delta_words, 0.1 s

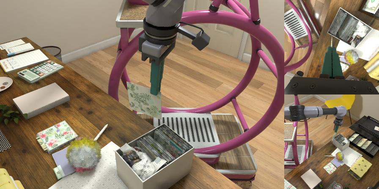R 27 328 475, -4 99 13, -49 9 -87, 0. Camera 560, -1 59 81, 100 1 0

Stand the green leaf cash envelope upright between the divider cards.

R right 17 down 2 near 33 tipnear 1 cw 10 tipleft 1 close 1
